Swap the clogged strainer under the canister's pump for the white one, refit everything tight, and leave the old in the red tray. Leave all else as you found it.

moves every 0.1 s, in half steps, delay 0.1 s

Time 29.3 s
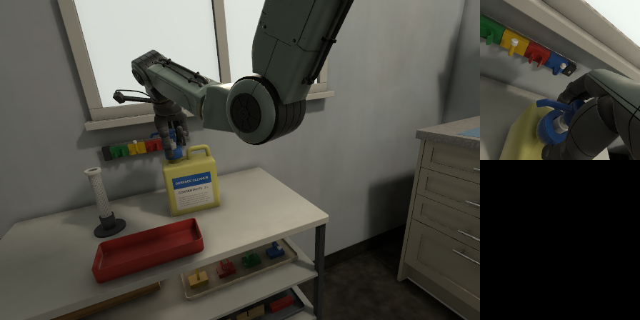C520 R443551431500600500505500600060t519517649i531596650m508596650r486549579e508513345

R499498502501566498500
R498498499500552500500
R498500499498528499500
R500500500
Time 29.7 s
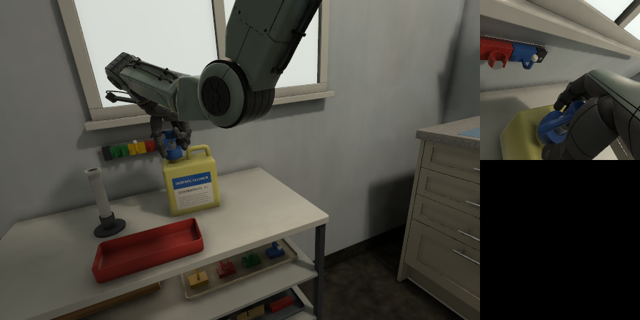C520 R443551432500600501554500584060t519517649i531596650m508596650r486549579e497506350

hold
hold
R500500500500498500500t500503500i500497500m500497500
Rt500505500i500494500m500494500
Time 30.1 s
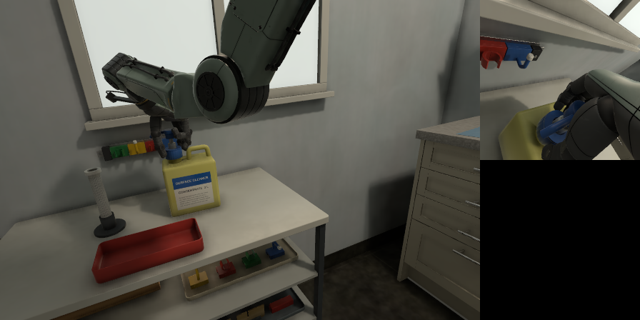C520 R443551432500600500554500584060t519517649i531595650m508596650r486549579e497506350

R500500500500496500500t500505500
R500500500500494500500t500504500i500493500m500494500
R500500500500492500500t500499500i500493500m500494500
R500500500500488500500t500499500i499498500m500499500
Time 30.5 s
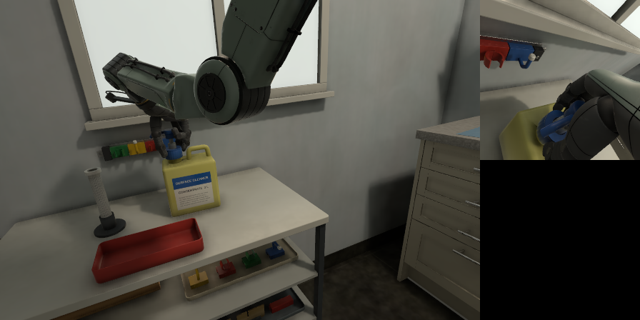C520 R443551432500600500552500585050t519520649i531589651m508590650r486549579e497506350

R501500498500468500500t500507499i499497499m500498499r500500499
R501500498500448500500t501514498i499495498m500496498r500500496
R501500498500434500500t501517497i499492498m500493497
R501498498500428500500t500515498r500500496
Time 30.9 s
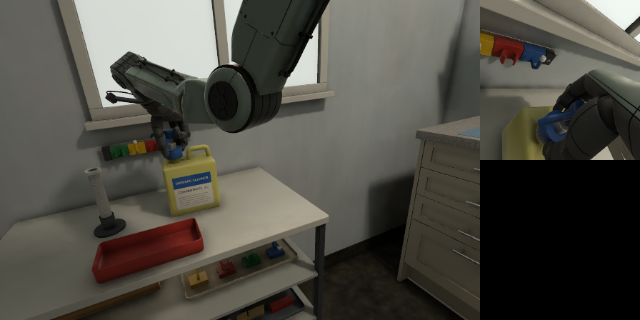C520 R443551432501600500525500597048t520522648i531588650m508588650r486549577e505511346

R502498501499428502500t500515498i499490499m500492498r500500497
R502498501499430502500r500500497
R503498499501432503500i499490498r500501497
R501498498501434503500
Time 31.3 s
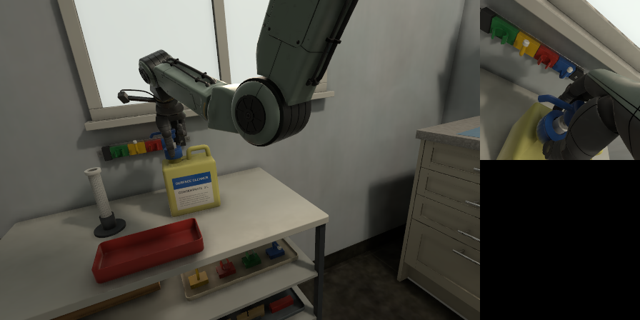C520 R443551432501600500471500596047t520522649i531588650m508588650r486549573e514515344

R503498499500434500500r500501497
R502498501500434500500
R502498501499434502500r500501497
R503498499497434501500
